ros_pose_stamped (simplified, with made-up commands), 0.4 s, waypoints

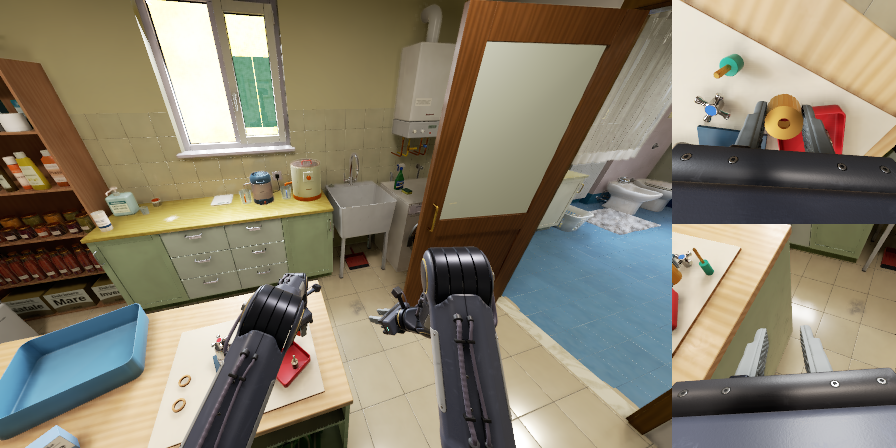R 561 -227 139, 64 43 -64, 56 -83 0, 34. L 588 47 82, 0 1 -100, -85 -53 -1, 36. Base. Camera 63 -14 822, 85 -12 -51, -13 -99 0
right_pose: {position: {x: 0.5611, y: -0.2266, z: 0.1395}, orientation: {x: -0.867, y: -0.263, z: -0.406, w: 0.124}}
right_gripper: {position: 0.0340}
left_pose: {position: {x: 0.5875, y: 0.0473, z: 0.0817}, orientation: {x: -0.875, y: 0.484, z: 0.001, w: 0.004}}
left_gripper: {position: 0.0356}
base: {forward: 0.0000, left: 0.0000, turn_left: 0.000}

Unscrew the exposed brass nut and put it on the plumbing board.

right_pose: {position: {x: 0.5612, y: -0.2265, z: 0.1394}, orientation: {x: -0.867, y: -0.263, z: -0.406, w: 0.123}}
left_pose: {position: {x: 0.5867, y: 0.0399, z: 0.0274}, orientation: {x: -0.874, y: 0.486, z: 0.000, w: 0.000}}
left_gripper: {position: 0.0007}
